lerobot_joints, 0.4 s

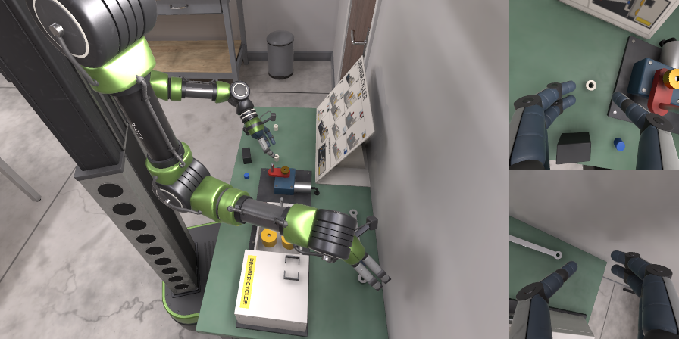R joints 38 -2 105 28 -97 32, 482 -455 195, 54 -32 -78, 12 -88 45, 48, tips 0 -33 145, 12 32 147, -12 32 147. L joints -2 -24 98 56 -65 55, 368 107 62, 42 -17 -89, -12 -98 13, 52, tips 0 35 145, 12 -34 146, -12 -34 146. Torso joints 824. Base. Camera 224 -687 901, 6 64 -76, 98 -18 -8
{"right_j1.pos": 37.9, "right_j2.pos": -2.3, "right_j3.pos": 104.6, "right_j4.pos": 27.8, "right_j5.pos": -96.9, "right_j6.pos": 32.4, "right_grip.pos": 38, "right_thumb_x.pos": 0.0, "right_thumb_y.pos": -33.1, "right_thumb_z.pos": 145.1, "right_index_x.pos": 11.5, "right_index_y.pos": 32.3, "right_index_z.pos": 146.5, "right_middle_x.pos": -11.5, "right_middle_y.pos": 32.3, "right_middle_z.pos": 146.6, "left_j1.pos": -1.7, "left_j2.pos": -24.0, "left_j3.pos": 97.8, "left_j4.pos": 56.4, "left_j5.pos": -64.7, "left_j6.pos": 55.1, "left_grip.pos": 41, "left_thumb_x.pos": 0.0, "left_thumb_y.pos": 34.9, "left_thumb_z.pos": 145.4, "left_index_x.pos": 11.5, "left_index_y.pos": -34.3, "left_index_z.pos": 146.4, "left_middle_x.pos": -11.5, "left_middle_y.pos": -34.3, "left_middle_z.pos": 146.2, "t1.pos": 824.3, "forward.pos": 0.0, "left.pos": 0.0, "turn_left.pos": 0.0}

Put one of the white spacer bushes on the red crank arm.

{"right_j1.pos": 37.9, "right_j2.pos": -2.2, "right_j3.pos": 104.5, "right_j4.pos": 27.7, "right_j5.pos": -96.9, "right_j6.pos": 32.4, "right_grip.pos": 39, "right_thumb_x.pos": 0.0, "right_thumb_y.pos": -33.4, "right_thumb_z.pos": 145.1, "right_index_x.pos": 11.5, "right_index_y.pos": 32.5, "right_index_z.pos": 146.5, "right_middle_x.pos": -11.5, "right_middle_y.pos": 32.1, "right_middle_z.pos": 146.6, "left_j1.pos": -5.2, "left_j2.pos": -18.3, "left_j3.pos": 94.8, "left_j4.pos": 48.8, "left_j5.pos": -69.0, "left_j6.pos": 68.6, "left_grip.pos": 31, "left_thumb_x.pos": 0.0, "left_thumb_y.pos": 28.1, "left_thumb_z.pos": 145.5, "left_index_x.pos": 11.5, "left_index_y.pos": -27.7, "left_index_z.pos": 146.5, "left_middle_x.pos": -11.5, "left_middle_y.pos": -27.6, "left_middle_z.pos": 146.3, "t1.pos": 824.3, "forward.pos": -0.1, "left.pos": 0.2, "turn_left.pos": 0.0}
